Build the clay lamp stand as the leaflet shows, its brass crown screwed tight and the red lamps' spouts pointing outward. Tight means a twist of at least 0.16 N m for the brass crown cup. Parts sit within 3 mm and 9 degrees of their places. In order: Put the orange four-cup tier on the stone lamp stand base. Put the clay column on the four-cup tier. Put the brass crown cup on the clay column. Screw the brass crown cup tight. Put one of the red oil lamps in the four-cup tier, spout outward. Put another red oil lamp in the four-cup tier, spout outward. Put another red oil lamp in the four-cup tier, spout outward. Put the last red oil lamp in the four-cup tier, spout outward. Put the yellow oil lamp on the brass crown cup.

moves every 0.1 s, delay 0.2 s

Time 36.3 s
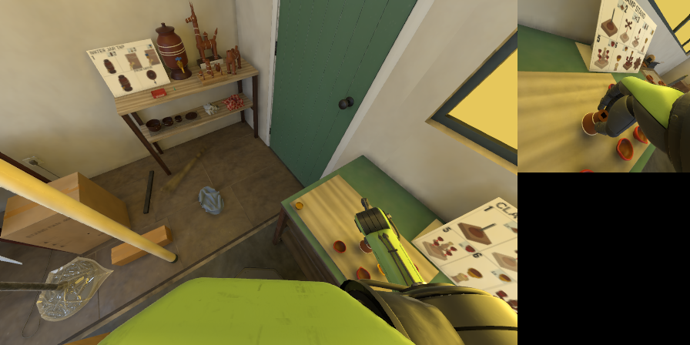C555 R602670286500600500595500469023t515527624i524565625m506565625r490540563e587619220

R497477502502493497500t501514496r500500497
R494474514501487499500t501516496i499492498m500491497r500501497
R491475534500481502500t501518495i498491497m500490496
R488477552499478504500t501519494i498490497r500501497
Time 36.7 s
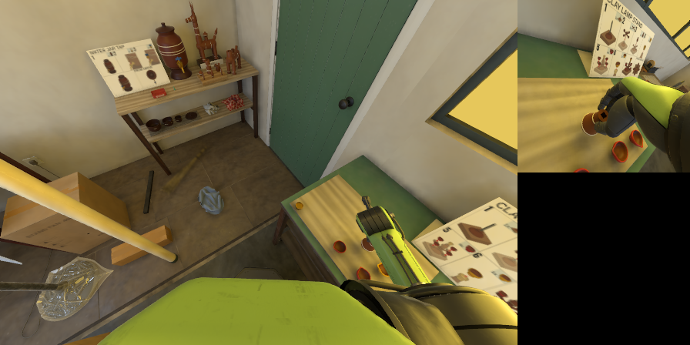C555 R601663287503600501597498476023t516527624i524565625m506565625r490541560e589617219

R487478559499477505500t501521493i498488496m500488495r500501498
R486476559499477505500t501521494r500501498
R486474557499478504500r500501499
R486470555500477503500
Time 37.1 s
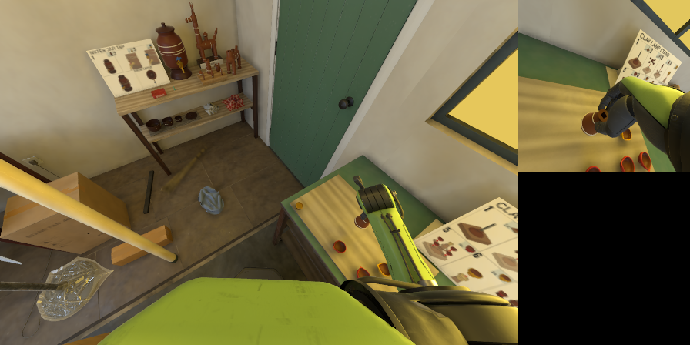C555 R596653308496600500600504507022t516527624i523565625m506564626r490542557e587621232

R486468554501477501500
R486465552501477500500
R485462550501477499500
R484459547502477498500
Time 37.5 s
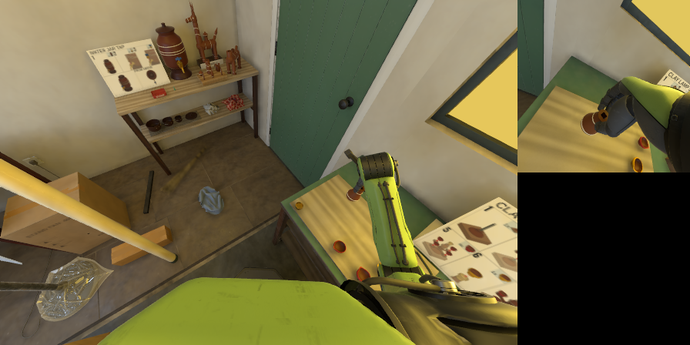C555 R591642328493600498593507535022t515527624i524564625m506564626r490543556e581623253

R484457545502478497500
R485459540502480497500
R487464532502483497500
R490472523502487497500
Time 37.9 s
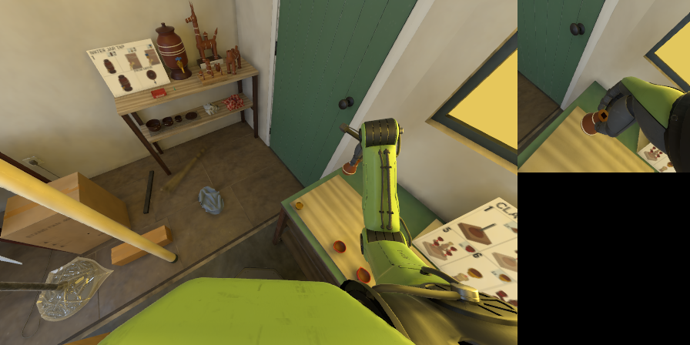C555 R585623351497600497574504567022t515527624i524564625m506564626r490543556e575619274

R493480515502491498500
R496488508502495499500
R498494503501498499500
hold
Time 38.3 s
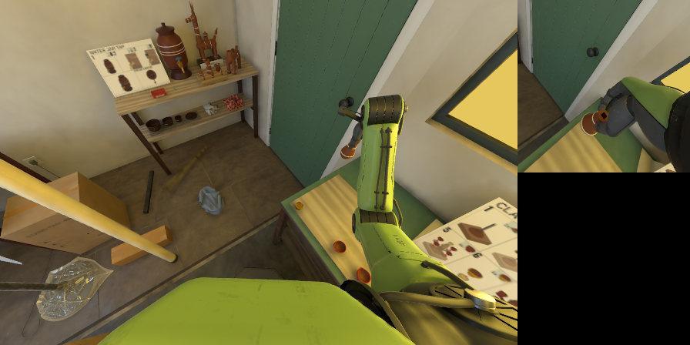C555 R582613360501600499562500579022t515527624i524564625m506564626r490543556e571613285

hold
R499500500500500500500
B500500499
B500500493
R500499500 B500500483
B500500473
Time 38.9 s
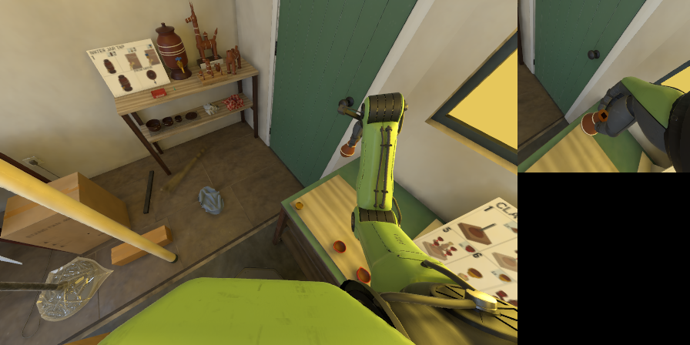C555 R581612360501600500561499579022t515527624i524564625m506564626r490543556e570613286

R501499499 B500500464
R501499499 B500500456
B500500449
R500499499 B500500442
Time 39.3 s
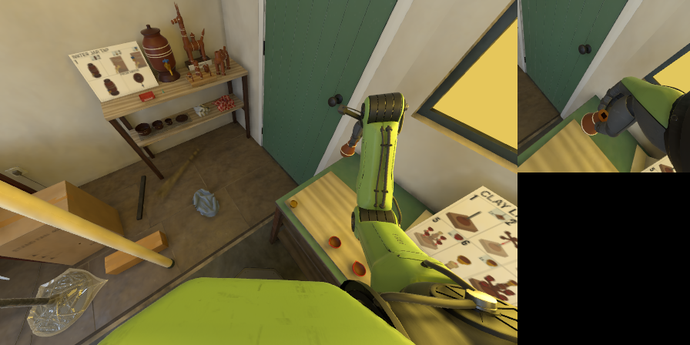C555 R582612360501600500561499579022t515527624i524564625m506564626r490543556e570613286

B500500436
B500500430
R501499499 B500500425
B500500421
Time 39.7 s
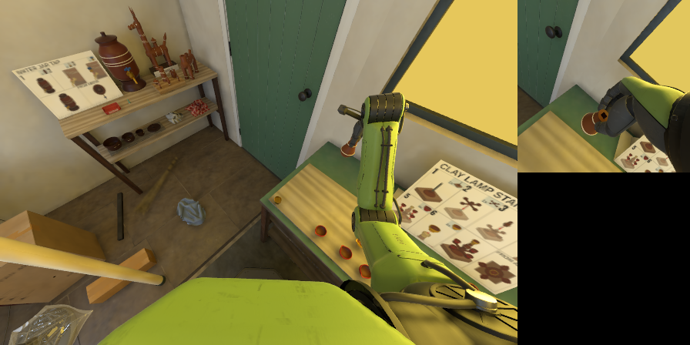C555 R582612360501600500561499579022t515527624i524564625m506564626r490543556e570613286

B500500418
B500500416
B500500415
B500500415
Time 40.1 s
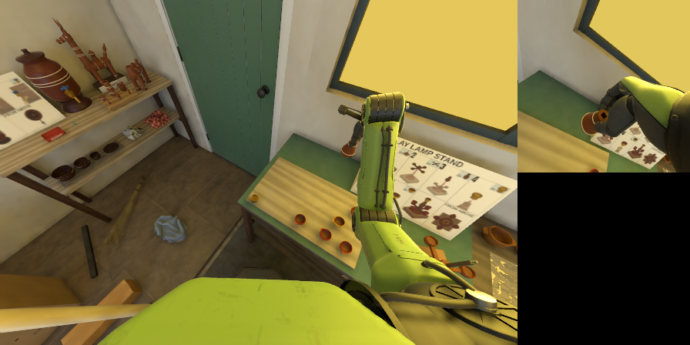C555 R582612360501600500561499579022t515527624i524564625m506564626r490543556e570613286

B500500417
B500500419
B500500422
B500500425
